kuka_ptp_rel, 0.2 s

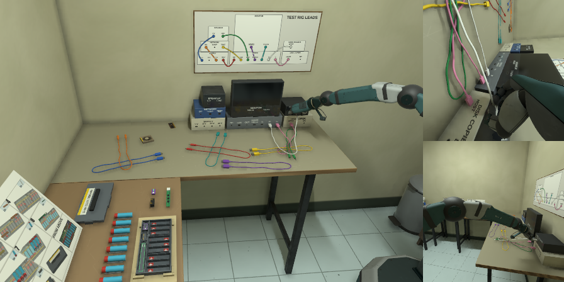R joints 55 66 49 10 -60, 524 -694 915, -15 -69 -71, 98 -19 -2, 0, tips 18 36 106, 19 56 106, 6 43 74. Torso joints 606. Base. Camera 1175 757 1633, -11 -85 -51, -99 11 2

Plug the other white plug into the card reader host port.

PTP_REL {A1 0.13, A2 -0.13, A3 0.25, A4 -0.14, A5 -0.08}
SET_thumb({thumb_x 0.0, thumb_y 2.5, thumb_z -0.8})
SET_index({index_x 1.1, index_y -2.3, index_z -1.6})
SET_middle({middle_x 0.0, middle_y 0.0, middle_z -1.2})
